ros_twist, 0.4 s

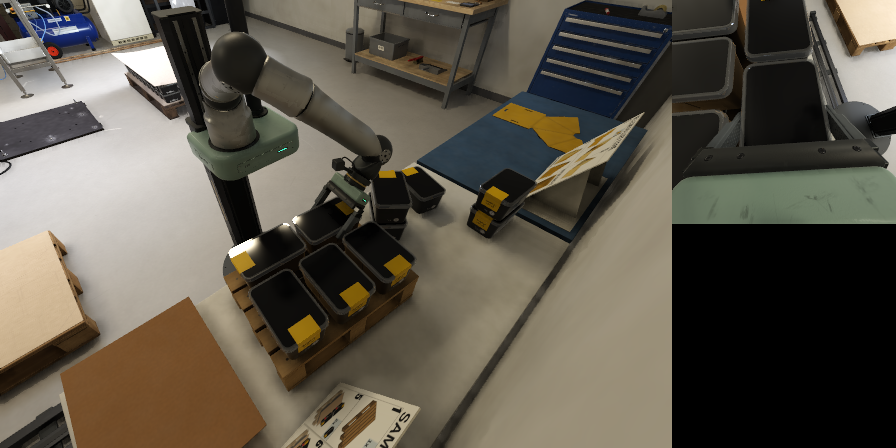R 495 9 905, -7 -70 -71, -100 10 0, 109. Base. Camera 921 -353 1484, -51 47 -73, 68 74 0

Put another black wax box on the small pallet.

twist: {linear: {x: 0.001, y: -0.001, z: -0.004}, angular: {x: 0.00, y: 0.00, z: 0.00}}
gripper: {position: 0.110}
cmd_vel: {linear: {x: 0.000, y: 0.000}, angular: {z: 0.000}}
